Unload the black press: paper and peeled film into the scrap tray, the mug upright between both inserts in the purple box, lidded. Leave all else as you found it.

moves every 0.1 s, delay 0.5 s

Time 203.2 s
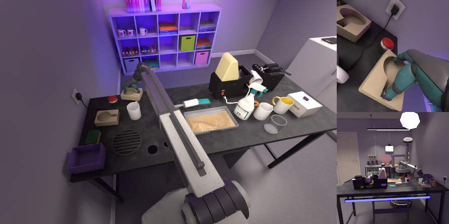C548 R430670453500600500401500512093t514494623i523602620m506602624r492531578l482532570e468618430

Rt501494499i500503499
R501492500501500500500
R502479500503500500500
R500467497505500500500m500504499
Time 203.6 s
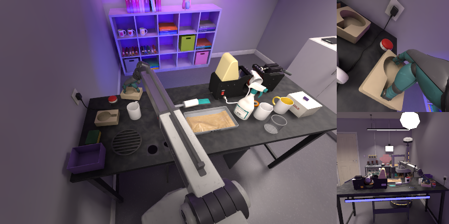C548 R430669453500600500401500512093t514494623i523602620m506602624r492531578l482532570e468618430

R496459492506500500500t500494498i501503499
R491459484505500501500m500505499
R485465475504499501500t499494498
R481473468502497500500
R479481464501497500500i500503499
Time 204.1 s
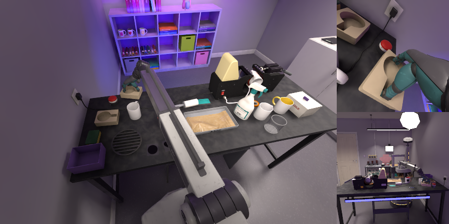C548 R430664453500600503401500512093t515493623i523602620m506602624r492531578l482532570e468612427

R480487461500497500500t500493498
R481492458499496500500
R482495457499496500500t500492498
R482498457499496500500
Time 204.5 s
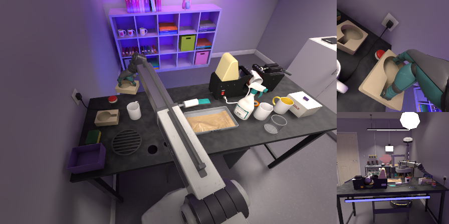C548 R425648444499599510401498511093t514494623i523602620m506602624r492531578l482532570e463599416

R483500457499496499500
R484501457498496499500t500492497
R485502456498496500500i500504498
R486504456498496500500
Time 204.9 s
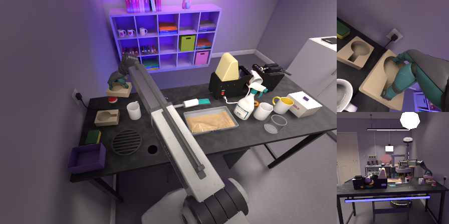C548 R416643427499599510400499506093t514494623i523602620m506602624r492531578l482532570e457596400

R486504456498496500500t500491498
R487505456498496500500m500506499
R488505456499496500500
R488505456499496500500t500491497i501505498
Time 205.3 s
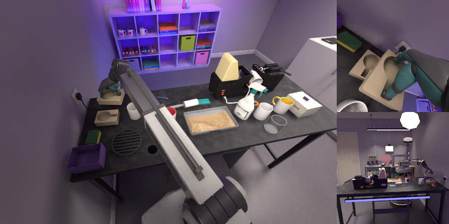C548 R409643408500600509400500500093t514494623i523602620m506602624r492531578l482532570e451596385

R488506456498496500500
R489507455497496500500
R489507456498496500500
R489507456498496500500
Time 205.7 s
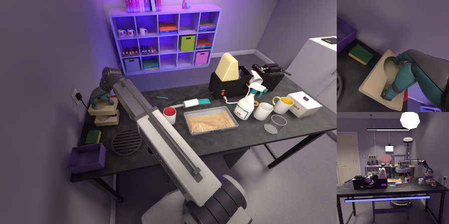C548 R403645388500600508400500494093t514494623i523602620m506602624r492531578l482532570e447598369

R490508456498495501500t500489497m500507498
R490509455498495501500
R492509460498496500500t500488496i500506498
R494507467499497500500
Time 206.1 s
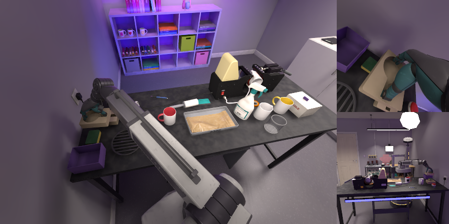C548 R398648369500600506401500489092t514494622i523602620m506602624r492531578l482532570e443601354

R496505479499497500500t500488496
R498502491t500486496
Rm500508499
Ri500507497m500509498
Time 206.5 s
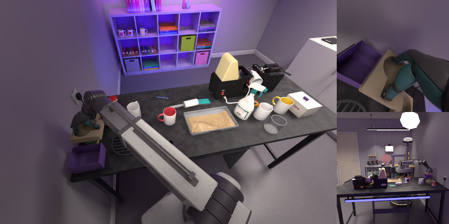C548 R393652349499600504402500482093t514494622i523602620m506602624r492531578l482532570e440604339

Rt500488496
hold
hold
Ri501508497m500509498
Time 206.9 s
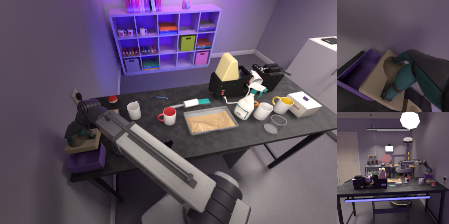C549 R399657341499600503402500479093t514494622i523601620m506601624r492531578l482532570e446609334

R501499500499500500500t501487496m500510498
R502499491497500497500
R502500482494500494500
R502501476492501492500
R502503477492501492500i500508497
R501507485494500495500
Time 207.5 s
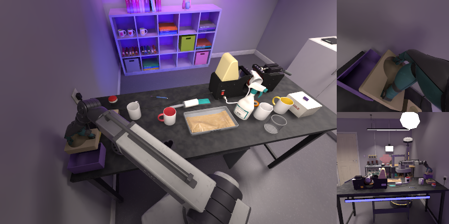C548 R392653342499600503402500479093t514494622i523602620m506602624r492531578l482532570e439605335

R501511493
R501508498
hold
hold
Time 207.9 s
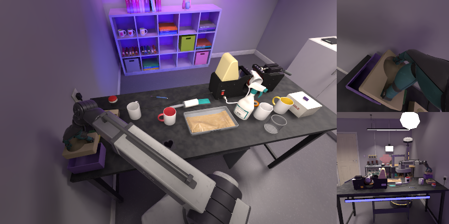C548 R393654333508600494402507480093t514495622i523602620m506602624r492531578l482532570e436605331

hold
hold
Rm500510498
R501500502
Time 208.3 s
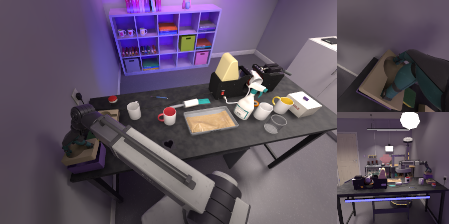C548 R393657329511599491403509479093t514495622i523602619m506602624r492531578l482532570e435607330

hold
Rm500510497
Rt500486495
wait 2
Rt500485496i501507497
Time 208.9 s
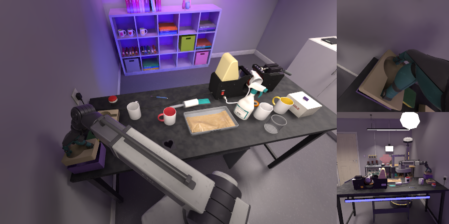C548 R393657330511599491403509479093t514495622i523603619m506603624r492531578l482532570e435607331

R501501502501500500500t500484496
R501503502502499501500
R501504501502499501500t503487495
R501504501t503487495
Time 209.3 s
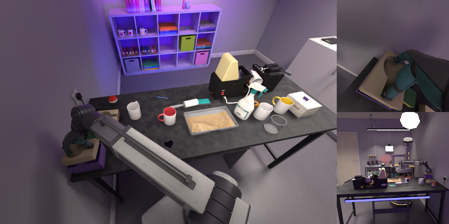C548 R393657330511599491403509479093t514495622i523603619m506603624r492531578l482532570e435607331

R501505502t502486495i500506498
R500505503t500483495i500504498
R498504503i500503499
R498502502501500501500t499485495i500502499
R499502501502500502500t500485495i500501500
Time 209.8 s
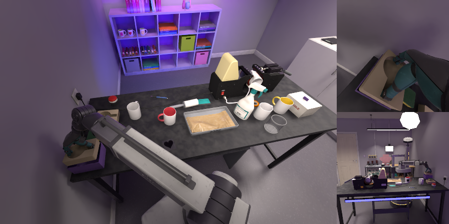C548 R393659330510599493403508478093t515495622i523603619m506603623r492531578l482532570e436609330

R501503501504500504500t497486495i500501500
R502505500504500505500t501485495i500499500
R503505499504500505500t498488495i500498500
R503505499505500505500t502486495i500498500
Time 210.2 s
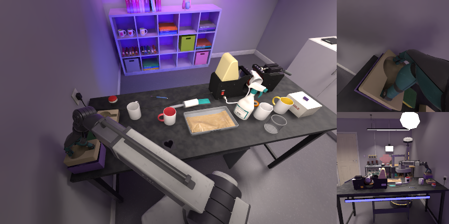C548 R392661331510599493403508478093t515493622i523602619m506602624r492531578l482532570e435610330

R503505499504500504500t498488495i500498501m500513497
R500499501499500500500t498487496i500500501
Rt503489496m500515497
Rt504487496i500503499m500515497
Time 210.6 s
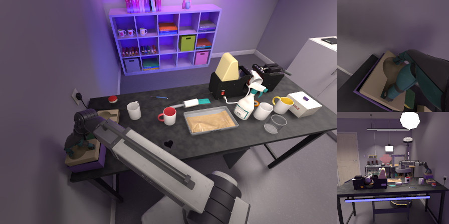C548 R392663330504600498402504479093t514492622i523601620m506601624r492531578l482532570e439613327

Rt505489496i500504498m500516496
Rt502487496i500505499
Rt502488496m500517496
Rt500487496i500505499
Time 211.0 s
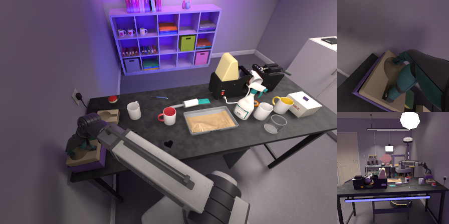C549 R400666330502600501402502479093t511491621i523599620m506600624r492531578l482532570e447616326

R501497501501500501500t501486495m500517495
R501490501t503486495m500517495
R501486501t504487495i501505498
R501491501t500485494m500517495
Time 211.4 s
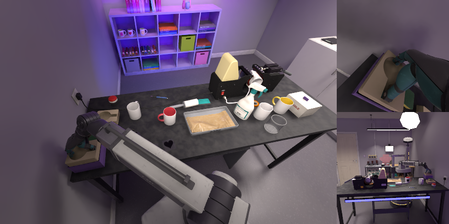C549 R400666329502600500402502479093t514492622i523600620m506600624r492531578l482532570e447616326

Rt499485495
Rt501487495
Rt497487495i500505498
Rt502484495m499517495
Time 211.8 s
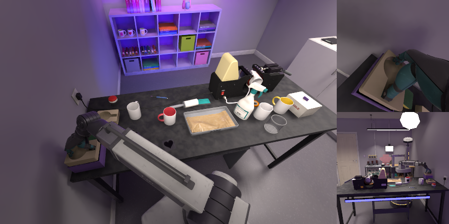C548 R393660330501600502402501479093t515493622i523601620m506601624r492531578l482532570e440610326

Rt497485495
Rt503486495
Rt499484494
R502501501501500501500t503484495
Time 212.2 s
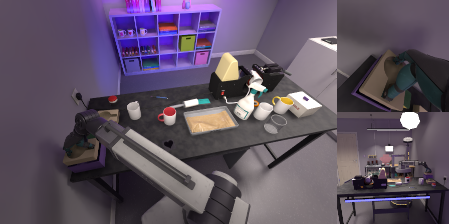C549 R400662329501600501402501479093t515494622i523602620m506603624r492531578l482532570e447613325

R503504501501500503500
R503505501t503484495i501505498
R502506502501501501500m500516496
hold
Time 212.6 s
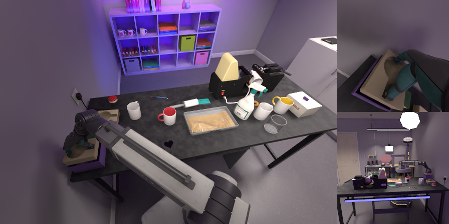C549 R400662329501600501402501479093t513495622i523602619m506603624r492531578l482532570e447613325

R501501501500500501500t498484495m500515496
Rt502484495m500515495
Rt502484495
Rt501485495
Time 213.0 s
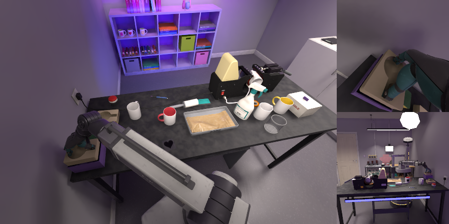C549 R400664329498600503402499479093t514494622i523603619m506603624r492531578l482532570e449615324

Rt500484494
Rt502484494
R501502501t502484494i501504498
R501504501t499484495
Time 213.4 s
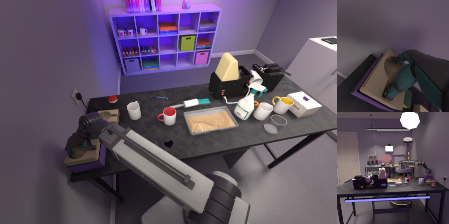C549 R401665330497600503402498480093t514495623i523603619m506603624r492531578l482532570e450616324

R501505502t497484495
R501505502t501484495
R501505501t503485495m499514496
R501506501t501484495
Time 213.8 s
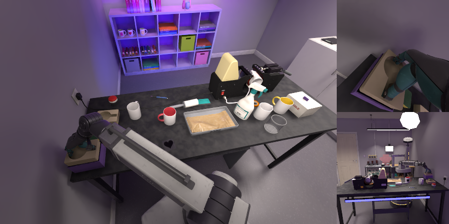C549 R401665330497600503402498480093t515495622i523603619m506603623r492531578l482532570e450616324

R500506501t500485495i500502499
R500505501t501484495i500501500
R500505501t503485495i500499500
R501505502i500498501
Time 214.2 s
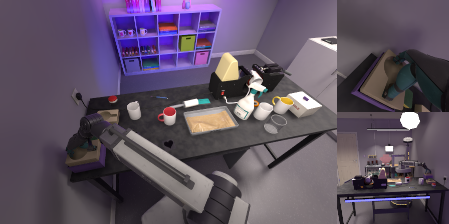C549 R401667330497600503402498480093t514495622i523603619m506603623r492531578l482532570e450618324

R501505502t503485495i500496502
R501505501i500499501m499514496
R500505501i500501500
R500506501
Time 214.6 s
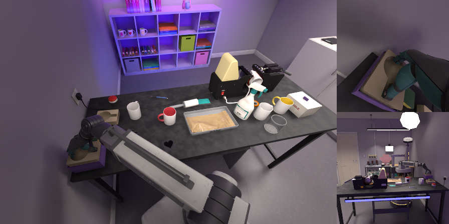C548 R393667330497600503402498479093t514495623i523603619m506603623r492531578l482532570e443617325

R501506501
R501505501
R501505501i500501500m500515497
R500505502
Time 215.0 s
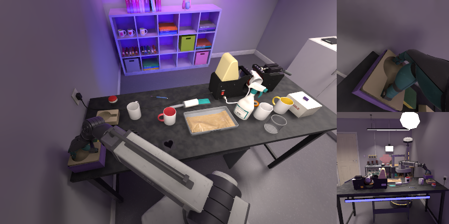C549 R401672330497600503402498480092t516495622i523600620m506602623r492531578l482532570e450622324

R500505502
R501505501
R501505501m500515495
R500505501
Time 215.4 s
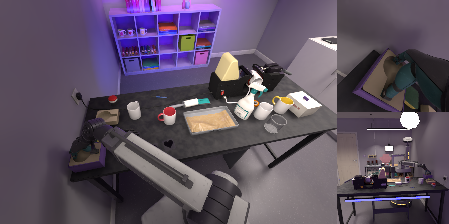C548 R394672330497600503402498479092t516494622i523602620m505602623r492531578l482532570e443621325

R500505501m501515495
R501505501
R501505501i500502499
R500506501
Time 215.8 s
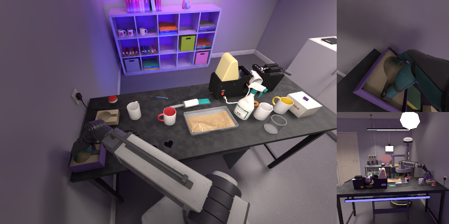C548 R394674330497600503402498479093t516494622i523602620m506602625r492531578l482532570e443623325

R500506501m500516495
R501500501
Rm499516495
Ri500503499m499517495
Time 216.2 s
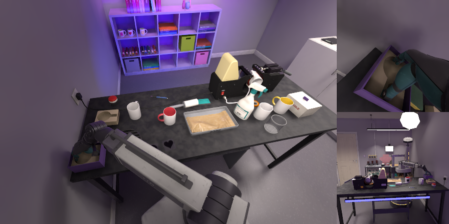C548 R394676331497600503402498479093t516494622i523602620m507602624r492531578l482532570e443625325

hold
hold
hold
Rt500495498i501500500m500507498
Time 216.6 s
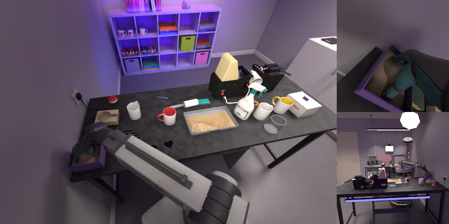C549 R400680330498600503402499480093t516494622i523601620m507602624r492531578l482532570e449628324

Rt500502499i501497501m500499499
Rt499504500m500497500
Ri500497501m500496500
Rt500500501i500499500m500499500
Rt501517501i500492502m500491501r500499498l501500499
Rt502534498i499484503m500483500r500499496l501499496
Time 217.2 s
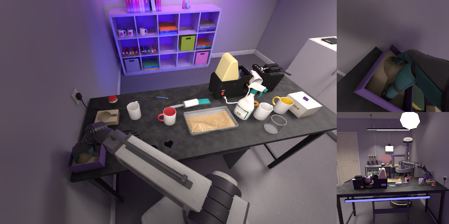C549 R401680330497600503402498480092t515495622i523601620m506602623r492531578l482532570e450628324

Rt500499499i501500500m500498500r499500500l500500501
Ri500505499m500505499r500500501
Rl500501502
Rl500501501
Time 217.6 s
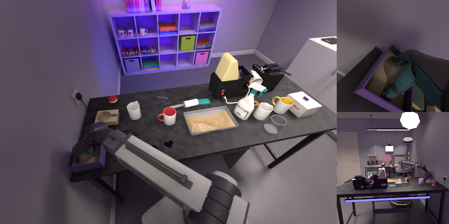C549 R401680330497600503402498480086t515498622i524598621m506599623r492531578l482532570e450628324

hold
hold
R500488501t500502500i500498500m500498500
R501476501t500505500i500495501m500494500
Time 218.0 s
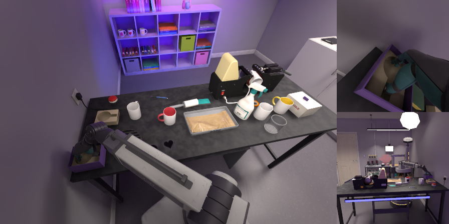C549 R401680330497600503402498480075t515504622i524595622m506594623r491531578l482532570e450628324

R502468502t500509500i500492501m500491500
R503466502t500511500i500490501m500489500
R509466503t500510500i500489501m500489500
R518467505t500507500i500489500m500489500
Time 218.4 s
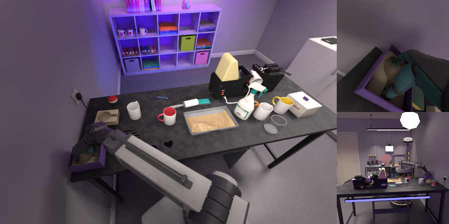C549 R400679330497600503402498480081t515500622i523595622m506596623r492531578l482533570e450627324

R528468507t500505500i500489500m500489500
R534471508t500505500i500489500m500489500
R531478508t500506500i500489500m500489500
R523485506t500507500i500496500m500495500
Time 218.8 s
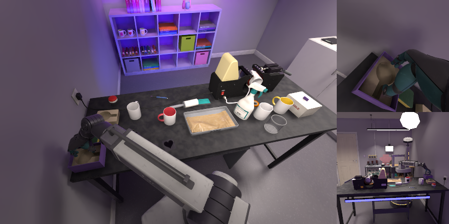C549 R402664330497600503402498480058t515511622i523584623m506584623r492531578l482533570e451615324

R512492504t500507500i500496500m500496500
Rt500508500
Rt500504500
Rt500505500
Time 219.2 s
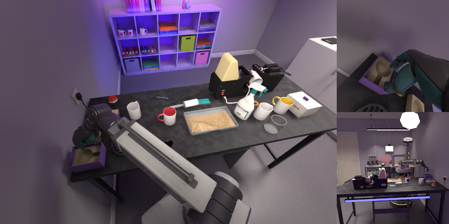C549 R415652333497600503402498480037t515518622i523571623m506570623r492531578l482533570e463606326

Rt500506498i500496499m500497499r500500499l501500500
Rt500503500i500499500m500501500r499500500 B498494500
Rm500501500 B493483500
R504499501500500500500l500500501 B488472500
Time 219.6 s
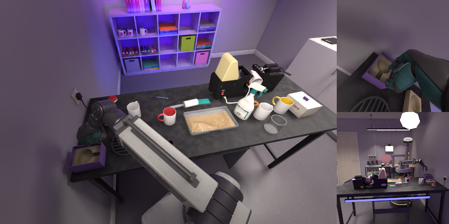C549 R417650333497600503402498480025t515526622i523567623m506566623r492531578l482533570e465604326

B484462500
Rr500500499 B481454500
B479448499
R500499501 B478445499
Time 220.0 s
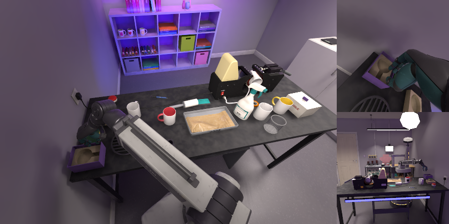C548 R413647334498600503402498479021t515530622i523565623m506566623r491531578l482533570e462601327

B478445500
B478447500
B480453500
B484461500
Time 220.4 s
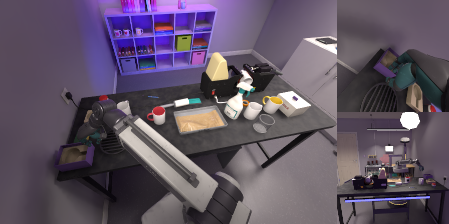C548 R417648335498600503402498481022t515529622i523566623m506566623r491531578l481532570e465602327

B488471500
B493481500
hold
hold
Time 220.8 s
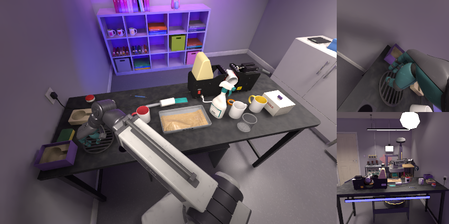C548 R419650333498600503402498479022t515529622i523566623m506566623r491531578l481532570e466604326

hold
hold
hold
hold
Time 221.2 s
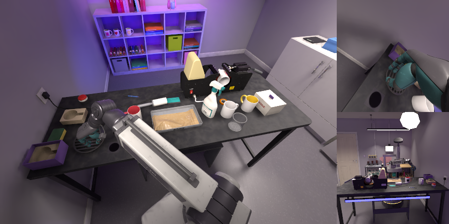C548 R411647335497600503402498481022t515529622i523566623m506566623r491531578l481532570e457602327

hold
R510496512498505500500
R520491524495511500500
R530487536493518499500
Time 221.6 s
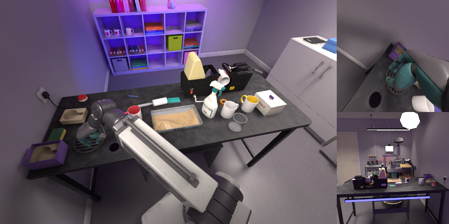C548 R411648334498600503402498481022t515529622i523566623m506566623r491531578l481532570e458602326

R537484544491522499500
R542482549490525499500
R544482550491525500500
R545481549492526500500
R547481548492526501500
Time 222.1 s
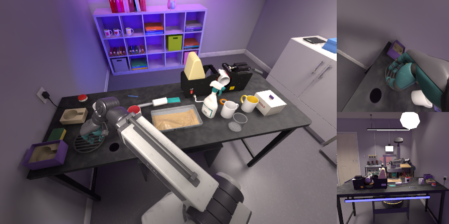C548 R416645341498600499400498491022t515529622i523566623m506566623r491531578l481532570e465599332

R548481548492526502500
R549482547492527502500
R550482546492527502500
R550481545493526503500
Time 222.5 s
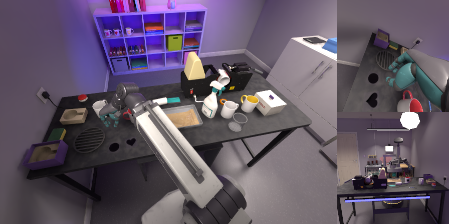C548 R433638360495599486404499527022t515529622i523566623m506566623r491531578l481532570e480595345

R551481544493526504500
R552481542493526504500
R553482541494526505500
R553483540494526505500
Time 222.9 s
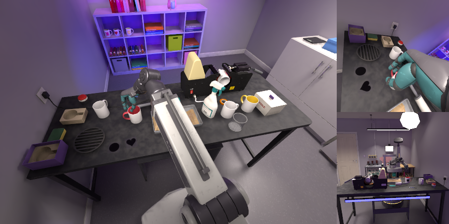C548 R453630380484596477422502562022t515529622i523566623m506566623r491531578l481532570e497589356

R554483539494526506500
R555483538494526507500
R556484537494525507500
R557485536494526508500
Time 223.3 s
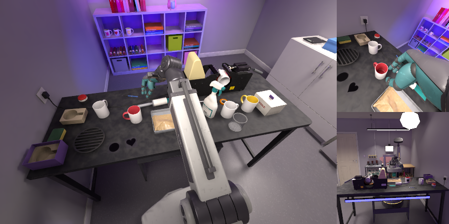C548 R475622397469592476450506587022t515529622i523566623m506566623r491531578l481532570e514583365

R558486534494526509500
R559488533494526510500
R559491531493527511500
R560494529493527512500
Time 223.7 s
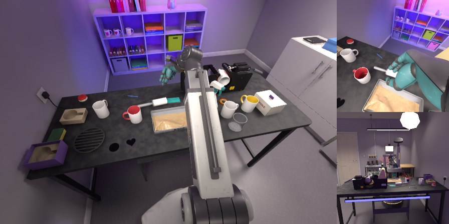C548 R497614413452586483485511598022t515529622i523566623m506566623r491531578l481532570e531578373

R558497526494527513500
R557501524494527514500
R553506520493527516500
R549509518493526517500
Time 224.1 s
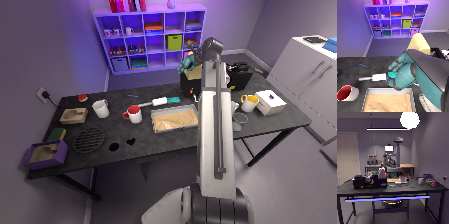C548 R522608428436577496520521596022t515529622i523566623m506566623r491531578l481532570e550575380

R545514514493526518500
R540517511493525518500
R536520509493524519500
R535521508494524519500
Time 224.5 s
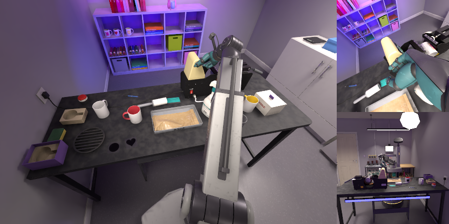C548 R546607439424562517548537579022t515529622i523566623m506566623r491531578l481532570e567576383

R533523507494524520500
R530524505494523521500
R528525504494523521500
R526526503495523521500
